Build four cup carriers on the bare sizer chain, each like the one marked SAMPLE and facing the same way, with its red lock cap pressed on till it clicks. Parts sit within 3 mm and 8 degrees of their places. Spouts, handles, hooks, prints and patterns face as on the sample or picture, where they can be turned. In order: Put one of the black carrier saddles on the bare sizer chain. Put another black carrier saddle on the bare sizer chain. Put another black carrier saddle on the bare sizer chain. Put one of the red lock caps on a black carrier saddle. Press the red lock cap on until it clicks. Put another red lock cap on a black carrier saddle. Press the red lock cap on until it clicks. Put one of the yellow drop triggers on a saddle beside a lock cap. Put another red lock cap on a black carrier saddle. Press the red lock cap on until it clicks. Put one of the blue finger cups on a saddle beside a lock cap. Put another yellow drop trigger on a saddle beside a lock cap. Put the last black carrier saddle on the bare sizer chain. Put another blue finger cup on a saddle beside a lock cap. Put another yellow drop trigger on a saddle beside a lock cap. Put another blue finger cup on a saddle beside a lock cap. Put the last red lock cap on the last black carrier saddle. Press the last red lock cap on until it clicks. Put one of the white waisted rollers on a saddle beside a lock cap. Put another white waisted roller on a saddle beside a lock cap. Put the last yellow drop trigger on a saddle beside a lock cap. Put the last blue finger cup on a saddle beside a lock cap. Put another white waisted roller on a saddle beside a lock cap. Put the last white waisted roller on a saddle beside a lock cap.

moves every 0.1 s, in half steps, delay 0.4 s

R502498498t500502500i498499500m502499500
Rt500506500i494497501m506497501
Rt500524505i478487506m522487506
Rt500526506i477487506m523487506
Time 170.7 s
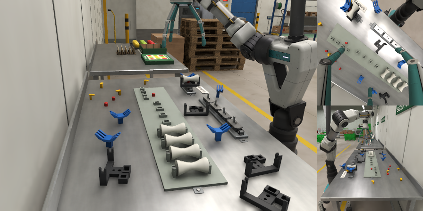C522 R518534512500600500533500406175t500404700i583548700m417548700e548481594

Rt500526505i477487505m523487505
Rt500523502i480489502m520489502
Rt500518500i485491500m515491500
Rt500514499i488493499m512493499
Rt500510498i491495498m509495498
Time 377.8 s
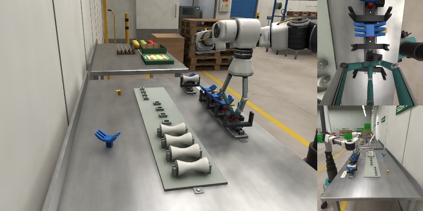C522 R569591468500600500595500468001t500494699i506504699m494504700e553539552

R410480444500396502500t500486500i512507500m488507500
R414494448500392502500
R418502449500390502500
R421510452500390502500
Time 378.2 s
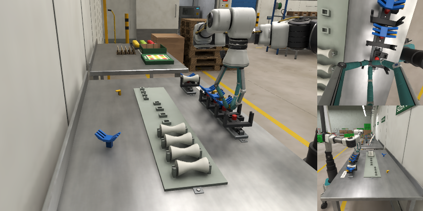C522 R561581463501600500599499490017t500485700i513508699m487508700e551531548

R421514452500390502500
R421518452498390502500
R420522449498390502500
R416526449498390502500
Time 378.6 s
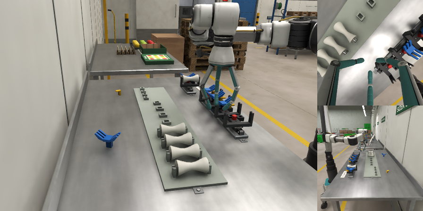C522 R547579455501600500590499544044t500471700i524514699m476514700e549528540

R410532444500392502500
R406536443500398502500
R416536449500416502500
R434530458500438502500
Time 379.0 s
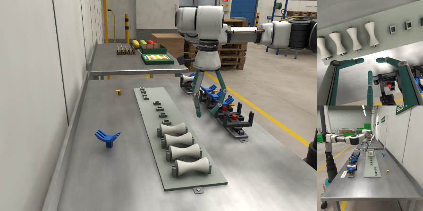C522 R534582447501600500550499587044t500471700i525515699m475514700e547528533

R460520475500462502500
hold
hold
hold
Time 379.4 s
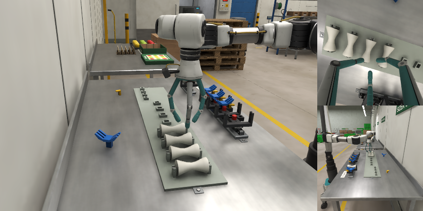C522 R520588438501600500498500600044t500471700i525515699m475514700e547529522

hold
hold
R502510500
R500524500
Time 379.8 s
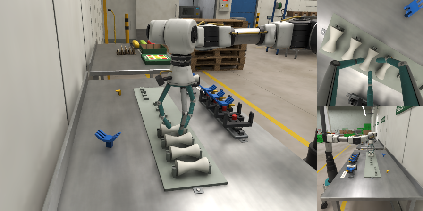C522 R514591435501600501481500598044t500471700i525515699m475514700e547529517

R500538502
R502542500
R502536500
R504528499
R504518499
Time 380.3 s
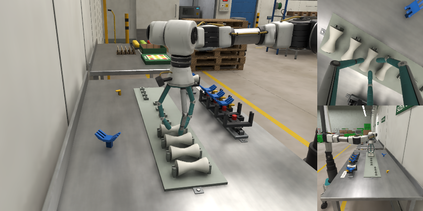C522 R514592435500600500481500598044t500471700i525515699m475514700e547530517

hold
hold
hold
hold
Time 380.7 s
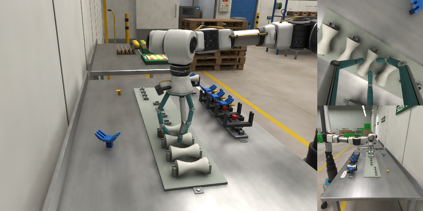C522 R514598435500600500481500598044t500471700i525515699m475514700e547533518

Rt500506500i495497500m505497500
Rt500511500i491494500m510494500
Rt500512500i490494500m510494500
Rt500500499i490493500m511493500
R502498500t500504499i498497499m502497499
